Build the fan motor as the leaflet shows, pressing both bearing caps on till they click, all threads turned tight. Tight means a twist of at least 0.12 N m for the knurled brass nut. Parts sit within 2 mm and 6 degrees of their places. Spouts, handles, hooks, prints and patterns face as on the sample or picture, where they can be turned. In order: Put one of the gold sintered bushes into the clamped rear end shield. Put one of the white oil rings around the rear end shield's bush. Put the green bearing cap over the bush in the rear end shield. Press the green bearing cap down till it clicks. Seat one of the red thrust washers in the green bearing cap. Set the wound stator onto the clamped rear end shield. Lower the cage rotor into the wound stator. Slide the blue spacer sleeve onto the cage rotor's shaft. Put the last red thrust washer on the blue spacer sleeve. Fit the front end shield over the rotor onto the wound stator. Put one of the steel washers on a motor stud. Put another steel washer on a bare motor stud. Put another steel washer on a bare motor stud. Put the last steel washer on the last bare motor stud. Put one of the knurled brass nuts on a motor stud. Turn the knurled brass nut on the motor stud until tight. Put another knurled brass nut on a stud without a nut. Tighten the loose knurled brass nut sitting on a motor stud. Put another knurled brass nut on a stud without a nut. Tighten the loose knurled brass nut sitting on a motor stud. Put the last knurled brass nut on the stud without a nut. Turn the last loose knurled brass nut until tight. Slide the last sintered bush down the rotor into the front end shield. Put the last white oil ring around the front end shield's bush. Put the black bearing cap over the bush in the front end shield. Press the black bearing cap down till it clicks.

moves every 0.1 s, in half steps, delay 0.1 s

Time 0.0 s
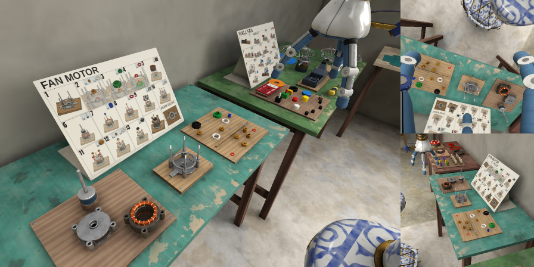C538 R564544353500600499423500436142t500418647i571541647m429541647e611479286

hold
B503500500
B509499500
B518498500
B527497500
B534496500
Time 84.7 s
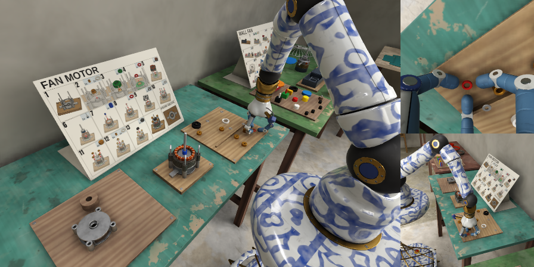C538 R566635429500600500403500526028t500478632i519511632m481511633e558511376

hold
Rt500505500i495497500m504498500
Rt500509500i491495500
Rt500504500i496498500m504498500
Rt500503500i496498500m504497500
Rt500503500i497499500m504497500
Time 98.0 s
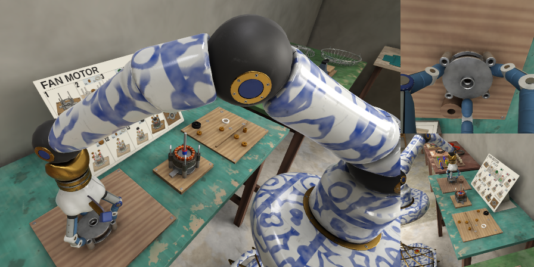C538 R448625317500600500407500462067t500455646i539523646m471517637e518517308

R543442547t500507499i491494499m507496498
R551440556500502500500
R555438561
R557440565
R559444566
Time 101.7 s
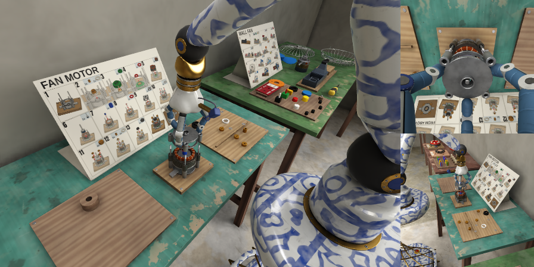C538 R497599372496600502406497465066t500455646i539523647m471516637e550489328

R500518500
R500514500
R500512500
R500506500
hold
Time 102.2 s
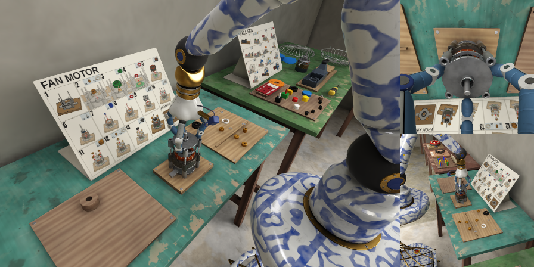C538 R497605372496600502406497465066t500455646i539523647m471516637e547490329

hold
R500510500
R500522500
R500528500
R500526500
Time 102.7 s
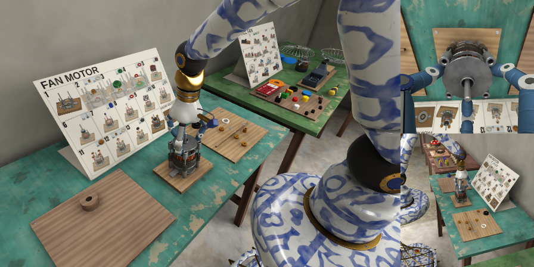C538 R497607372496600502406497466066t500455646i539523647m471516637e546491330

R500522500
R502516501
hold
hold
hold
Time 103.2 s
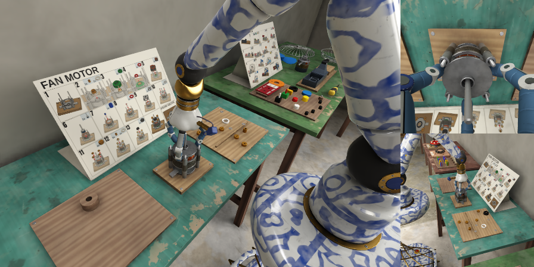C538 R497612372496600502406497465066t500455646i539523647m471516637e544493331

R501500498t500505500i494495500m505497498
Rt500502500i498498500m502499499
R500500500t500499500i501500500m500500501
Rt500499500i501501500m499501502
Rt500498500i501501500m498501503
Rt500498500i502501500m497502504
Rt500495500i505503500m492504509
Rt500494500i506504500m483510508
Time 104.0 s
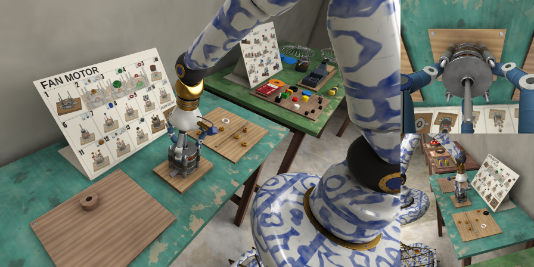C538 R497612372496600502406497465075t500451647i543525647m467519643e544493331

Rt500496500i504502500m486508505
Ri501500499m493504500
Ri499499500
hold
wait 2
R500482500t500506500i495497500m505498500
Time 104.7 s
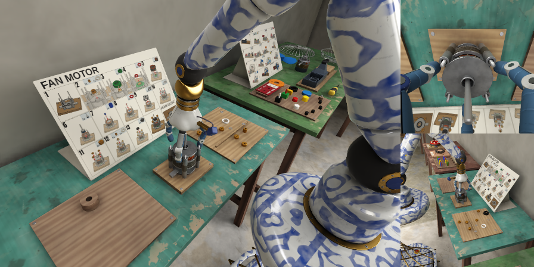C538 R497612372496600502406497465089t500448647i545526647m455526647e544493331

R500462500t500511497i491495497m510495497
R502442504t500512495i490494495m510494495
R505430511t500511491i490494490m510494490
R509430529t500512488i489494488m511494488
R516442548501500498500t500512491i490494491m510494491
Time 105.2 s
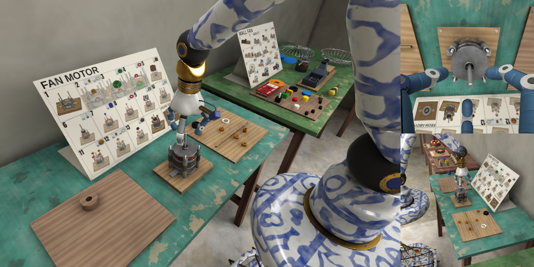C538 R498597375496600502406497465054t500465637i530517637m470517637e552488330

R524466570500500497500i490495495m510494495
R528488588i491495499m509495499
R532508598498500499500i495497500m504497500
R533524599500500497500t500502500i496497500m504498500e472530551
R531536595t500505500e469536554
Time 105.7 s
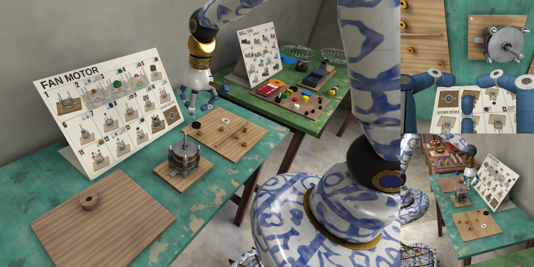C538 R505595398498600501406498465032t500473633i520511633m480511633e549492340

R529544591t500503499i499499499m501500499e475540560
R532550591500502500500t500504499i496498498m503498498
R531554588498502499500t500503500i499500500m501500500
R526558584t500501500i498499499m502499499
R526562582501500498500t500501501i501501501m499500501
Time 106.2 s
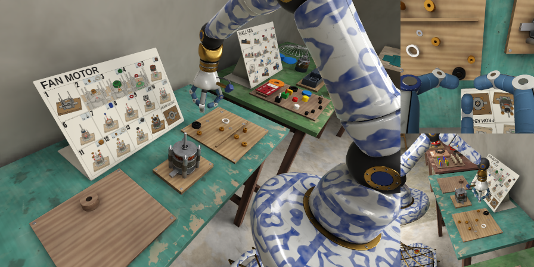C538 R513609423499600499406499466024t500479632i517510632m483510632e543505359

R523564575
R520564565
R516558550
R512550535500500500500
R505538521
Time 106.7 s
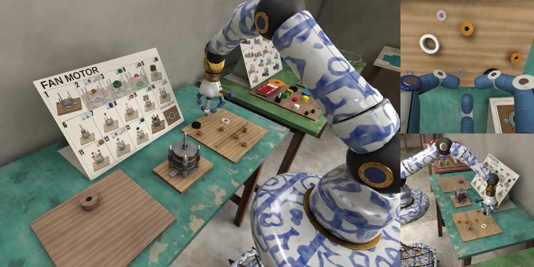C538 R518625438500600499406499466025t500479633i517510632m482510632e543520373

R502526511
R500514503
hold
hold
R500498500
R500500500
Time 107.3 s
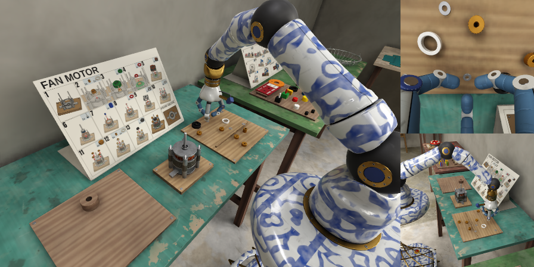C538 R519629440500600499406499466025t500479633i517510633m482510632e542523375

R500516500
R500530500
R500530500e489518502
R500520500e490512500
R500510500
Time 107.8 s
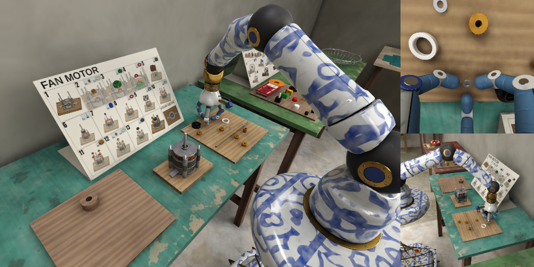C538 R519635440500600499406499466025t500479633i517510633m482510632e541526376

hold
hold
Rt500503500i498498500m502499500
Rt500505500i496497500m504498500
hold
Rt500504500i496498500m504498500
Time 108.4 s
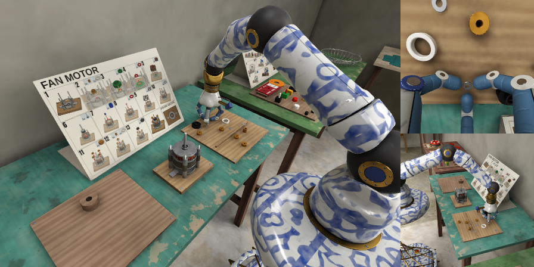C538 R519635440500600499406499466017t500484632i514508632m485508632e541527376

Rt500504500i496498500m504498500
Ri496498500m504498500
Rt500502498i495497497m504498497
Rt500509494i487492490m513492490
Rt500510493i486492489m514492489
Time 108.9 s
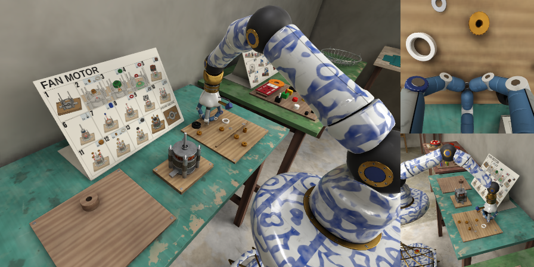C538 R519635440500600499406499466009t500487632i510506632m489506632e541527376

Rt500511493
hold
Rt500510494m513492490
Rt500509494i487493490m512493491
R500498500t500508495i489494492m511493492
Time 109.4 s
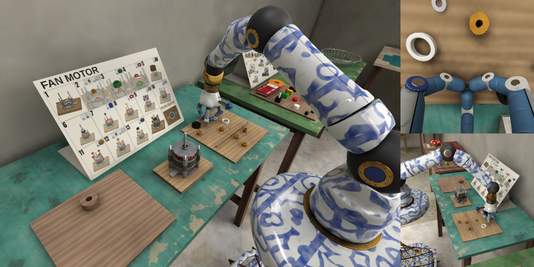C538 R519635440500600499406499466009t500488632i510506632m489506632e541527376

R498486496t500507495m510494492
R498470489i490494493m510494493
R495454469i490495493m509495493
R488444450t500506496
R482438431501500498500i491495494m508495494
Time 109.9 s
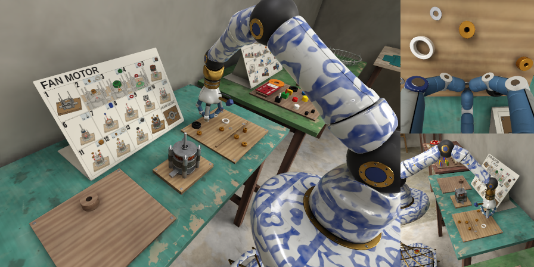C538 R517626434499600499406499466009t500488632i510506632m489506632e541518370

R479436419
R478436413
R479438412i492496494
R478442409t500505496
R478446406m507496495
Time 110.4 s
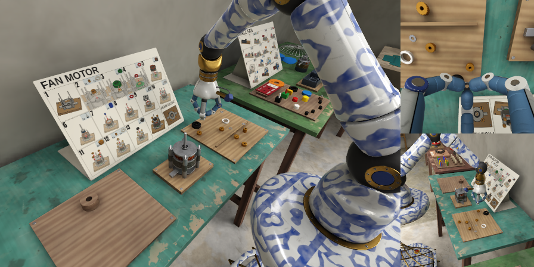C538 R512609411500600501406500466009t500488632i510506633m489506632e544500351

R476448405
R475452404e521462432
R474458401e523468436
R475464400t500506496m508495494e527470441
R475474400
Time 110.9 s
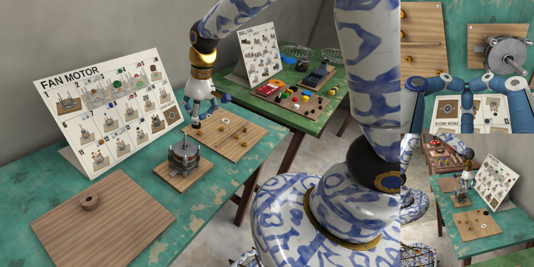C538 R505597384500600501406500466009t500488632i510506633m489506632e551489333

R474486398
R476508410
R480528425497500500500
R487542449
R492550470
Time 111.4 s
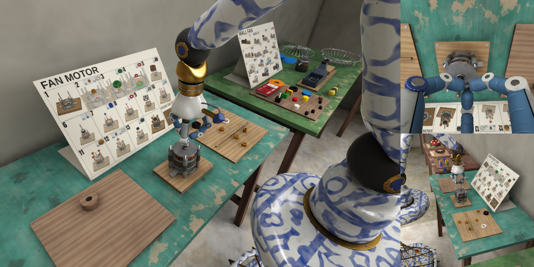C538 R500601362500600500406500466009t500488632i510506633m489506632e552487325

R496544488
R498530496
R501514498
hold
hold
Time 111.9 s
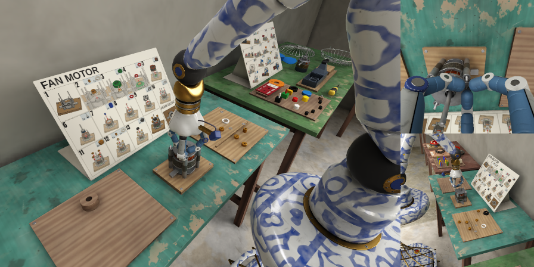C538 R499608360500600500406500466009t500488632i510506633m489506632e548489326

R500508500
R503516500
R502516501
R500512500
R500512500
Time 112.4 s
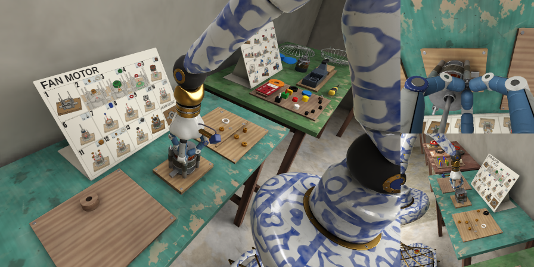C538 R499611360500600500406500466009t500488632i510506633m489506632e546490326

R500512500
R500508500
hold
hold
Rt500504497i493497495m506496496
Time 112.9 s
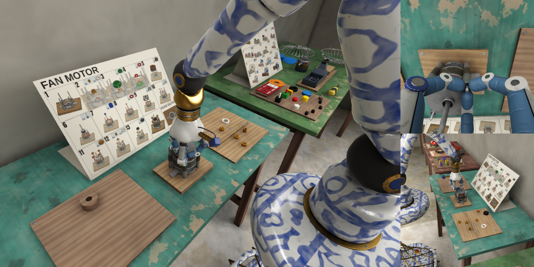C538 R499613360500600500406500466009t500488632i510506632m489506632e545491327

Rt500501499i498499498m502499499
Rt500499500i501500500m499500500
Rt500498500i501501500m499501500
Rt500498500i502501500m498501500
Rt500495500i505503500m496503500
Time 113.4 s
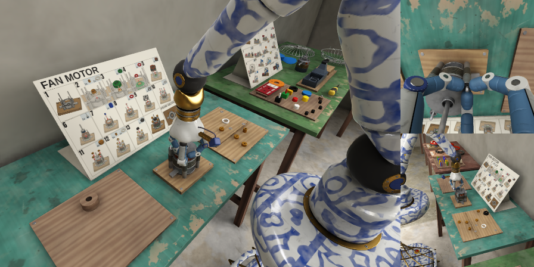C538 R499613360500600500406500466011t500486632i511506632m488507632e545491327

hold
Rm497502500
hold
hold
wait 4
R500482500t500498500i502501500m498501500
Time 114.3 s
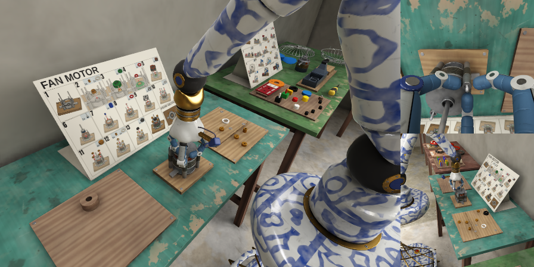C538 R499613360500600500406500466020t500482632i516509632m484509632e545491327

R500462503
R503442507
R507430517500498500500
R515434538500496500500
R522446562501494498500e520492509
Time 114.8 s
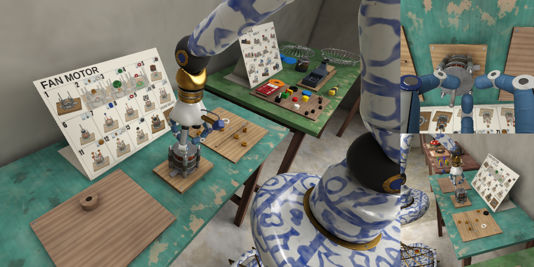C538 R501598364500600500407500464024t500480632i517510632m483510632e554486326

R530468582500492497500e505502521
R537486597500490500500e494508533
R539502605500490500500
R538512602501490498500
R538520602501490498500
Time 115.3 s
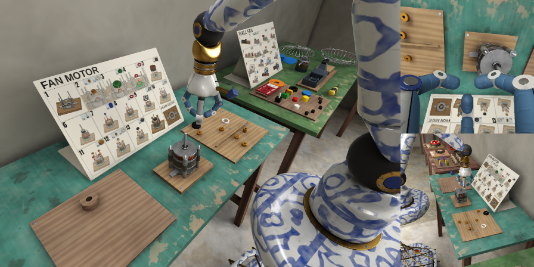C538 R509594387500600499410500457024t500480632i518510632m483510632e553488333

R538524602502490501500
R538530600502490501500
R536534599502490501500
R535536596503490500500
R535538596503490500500
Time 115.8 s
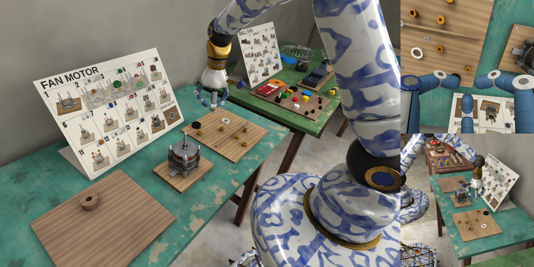C538 R520603417500600499415500448024t500480632i518510632m483510632e548498354

R535542596502490501500
R535544596502492501500
R534546595502492501500e499564570
R532548591502492501500
R531550588503490500500
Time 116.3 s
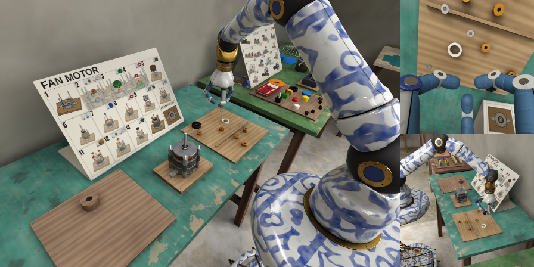C538 R529615443500600498420499441024t500480632i518510632m483510632e549515374

R529550581503492500500
R522546567502494501500
R516540550502496501500
R511530532
R505522518502498501500
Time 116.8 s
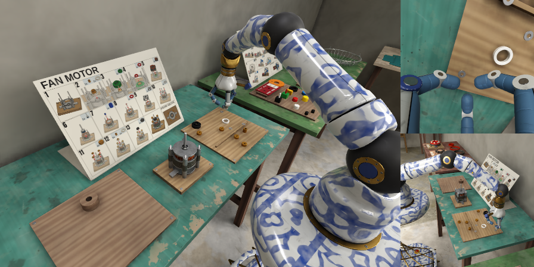C538 R535627459500600498423499436024t500480632i518510632m483510632e553532387

R501512508
hold
hold
R498500499
hold
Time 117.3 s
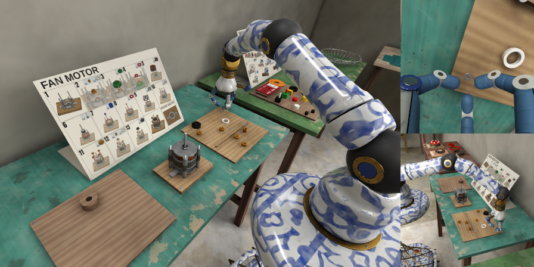C538 R535629460500600499423499436024t500480632i518510632m483510632e553534388

hold
R500516500
R498532499
R498534499
R500522500
R502510501
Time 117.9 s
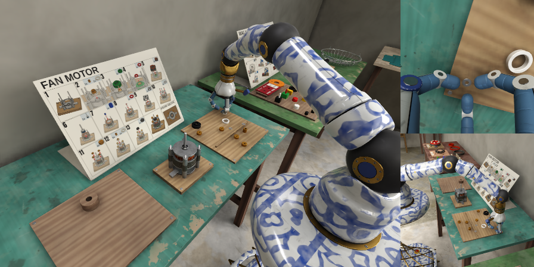C538 R535635460500600499423499436024t500480632i518510632m483510632e553537389

hold
R500500500
hold
Rt500503500i498499500m502499500
Rt500505500i496498500m504498500
hold
Rt500504500i496498500m504498500
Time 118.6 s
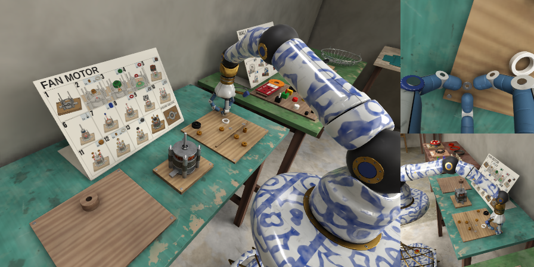C538 R535635460500600499423499436019t500483632i515509632m485509632e553537389

Rt500503500i496498500m504498500
Rt500503500i496498500m504497500
Rt500502498i496498497m504497497
Rt500510494i487492490m513492490
Rt500512492i484491487m515491487
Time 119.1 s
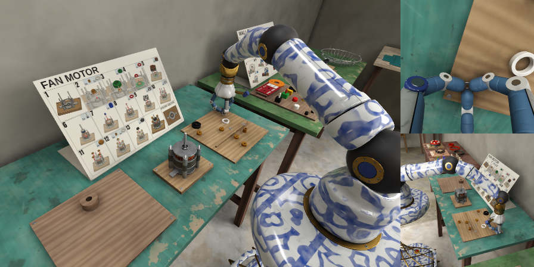C538 R535635460500600499423499436009t500487632i511506632m489506632e553537389

R500500500i485492488m515492488
Ri485492489
Rt500510493i486492490m514492490
Ri487492490m513493490
R500498500t500508494i489493491m511493491
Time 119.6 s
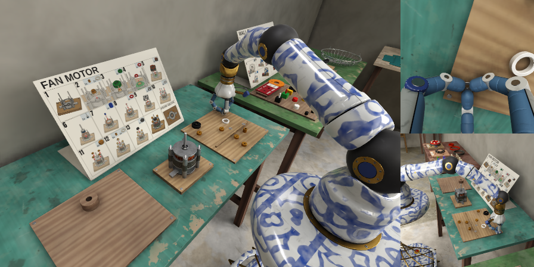C538 R535635460500600499423499436009t500488632i510506632m489506632e553537389

R498488496t500507495i490494492m510494492
R494474491
R487464474i491494493m509495493
R477458457
R468452438t500506495i491495493
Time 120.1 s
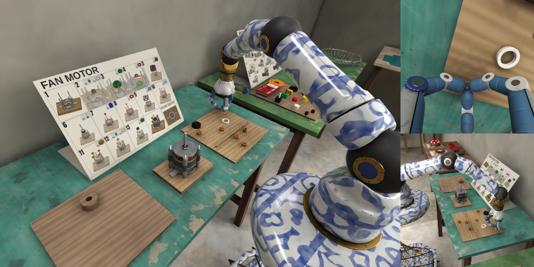C538 R532628455500600499423499436009t500488632i510506632m490506632e551529384

R461450426t500506496e472430439
R459450420
R457452419
R455454417
R454456416
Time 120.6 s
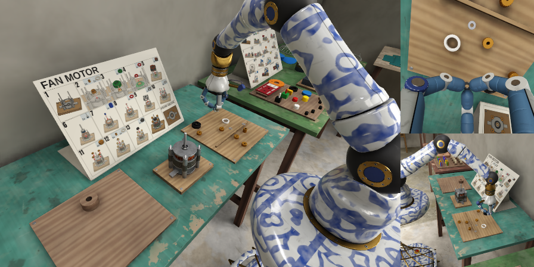C538 R521615434500600500423500436009t500488632i510506632m489506632e546511368

R454458416i492495494m508495494
R454462416
R453464413
R453464413e493466437
R453466413e495470438
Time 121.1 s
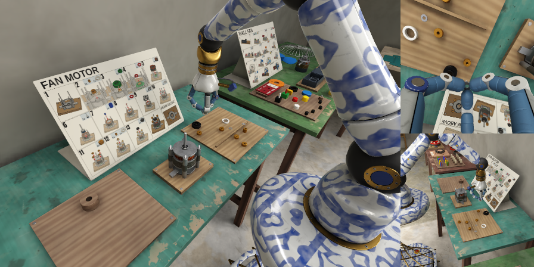C538 R509605410500600500423500436009t500487632i510506632m489506632e545499350

R453470413
R452474412
R450478411
R451484410500500500500
R453492413
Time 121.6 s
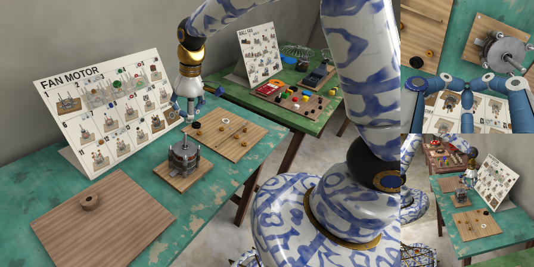C538 R496598386500600500423500436009t500487632i510506632m489506632e545493336

R457506421
R462520432
R474534453
R485542472
R494538488
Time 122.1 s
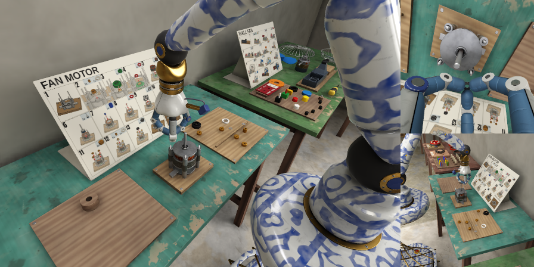C538 R488604370501600500423500436009t500487632i510506632m489506632e541494331

R498528496e484512499
R500512500
hold
hold
R500508500
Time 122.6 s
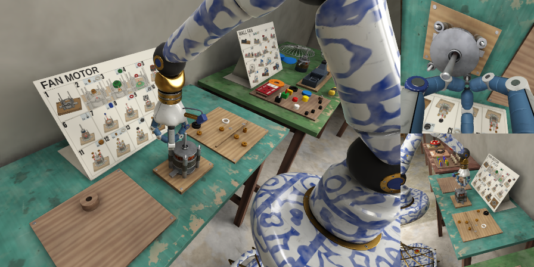C538 R487608370500600500423500436009t500487632i510506632m489506632e539496331

R500516500
R500516500
R500512500
R500512500
R500514500
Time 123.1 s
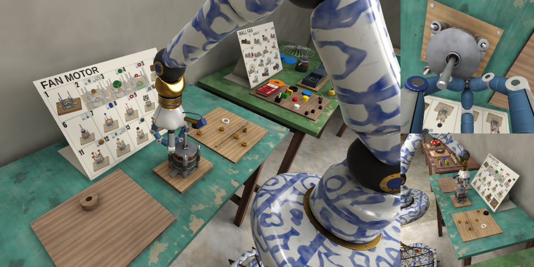C538 R487612370500600500423500436009t500487632i511506632m490506632e538497331

hold
hold
hold
Rt500505497i494496496m506497496
Rt500502499i498499499m502499499
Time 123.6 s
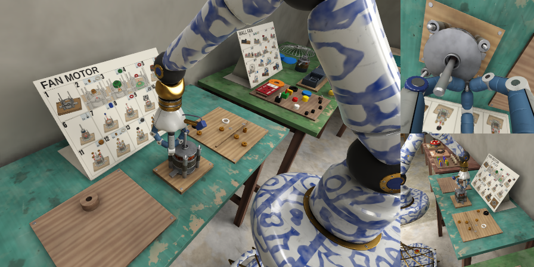C538 R487613370500600500423500436009t500487632i511506632m490506632e537498332

Rt500499500i501500500m499500500
Rt500498500i501501500m499501500
Rt500497500i502501500m498501500
Rt500495500i505503500m495503500
hold
hold
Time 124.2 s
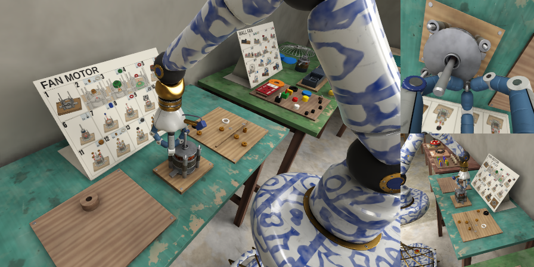C538 R487613370500600500423500436016t500483632i514508632m486508632e537498332

hold
hold
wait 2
R500482500t500498500i502501500m498501500
R502462501
R510444507500502500500
